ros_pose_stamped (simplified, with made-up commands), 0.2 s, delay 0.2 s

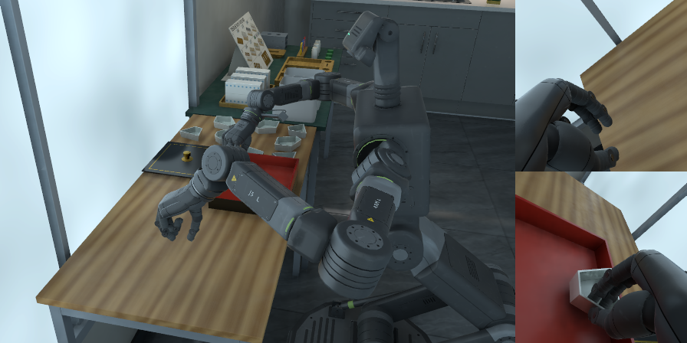R 470 -123 77, 10 22 -97, 38 89 24, 0, tips 15 41 124, 24 55 125, 6 55 125, -10 42 56, -22 42 51. L 466 373 166, 0 0 -100, -100 0 0, 23, tips 16 -28 125, 24 -66 125, 6 -66 125, -10 -41 66, -21 -39 59. Base. Camera 146 1173 797, 17 -86 -49, -98 -21 2
right_pose: {position: {x: 0.4700, y: -0.1233, z: 0.0771}, orientation: {x: 0.199, y: 0.972, z: 0.120, w: 0.027}}
right_gripper: {position: 0.0000}
right_thumb: {thumb_x: 0.0153, thumb_y: 0.0415, thumb_z: 0.1244}
right_index: {index_x: 0.0243, index_y: 0.0546, index_z: 0.1253}
right_middle: {middle_x: 0.0065, middle_y: 0.0549, middle_z: 0.1252}
right_ring: {ring_x: -0.0104, ring_y: 0.0422, ring_z: 0.0561}
right_little: {little_x: -0.0219, little_y: 0.0422, little_z: 0.0508}
left_pose: {position: {x: 0.4659, y: 0.3728, z: 0.1661}, orientation: {x: 0.706, y: -0.708, z: 0.002, w: 0.000}}
left_gripper: {position: 0.0230}
left_thumb: {thumb_x: 0.0156, thumb_y: -0.0277, thumb_z: 0.1246}
left_index: {index_x: 0.0238, index_y: -0.0658, index_z: 0.1254}
left_middle: {middle_x: 0.0063, middle_y: -0.0655, middle_z: 0.1255}
left_ring: {ring_x: -0.0097, ring_y: -0.0407, ring_z: 0.0662}
left_little: {little_x: -0.0209, little_y: -0.0394, little_z: 0.0592}
base: {forward: 0.0000, left: 0.0000, turn_left: 0.000}

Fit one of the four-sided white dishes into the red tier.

right_pose: {position: {x: 0.4705, y: -0.1235, z: 0.0663}, orientation: {x: 0.199, y: 0.972, z: 0.120, w: 0.028}}
right_thumb: {thumb_x: 0.0170, thumb_y: 0.0553, thumb_z: 0.1193}
right_index: {index_x: 0.0224, index_y: 0.0483, index_z: 0.1229}
right_middle: {middle_x: 0.0058, middle_y: 0.0480, middle_z: 0.1220}
right_ring: {ring_x: -0.0106, ring_y: 0.0424, ring_z: 0.0560}
right_little: {little_x: -0.0214, little_y: 0.0422, little_z: 0.0507}
left_pose: {position: {x: 0.4661, y: 0.3731, z: 0.1657}, orientation: {x: 0.706, y: -0.708, z: 0.001, w: 0.000}}
left_gripper: {position: 0.0227}
left_thumb: {thumb_x: 0.0155, thumb_y: -0.0278, thumb_z: 0.1246}
left_index: {index_x: 0.0238, index_y: -0.0656, index_z: 0.1253}
left_middle: {middle_x: 0.0061, middle_y: -0.0650, middle_z: 0.1254}
left_ring: {ring_x: -0.0098, ring_y: -0.0409, ring_z: 0.0658}
left_little: {little_x: -0.0214, little_y: -0.0394, little_z: 0.0585}
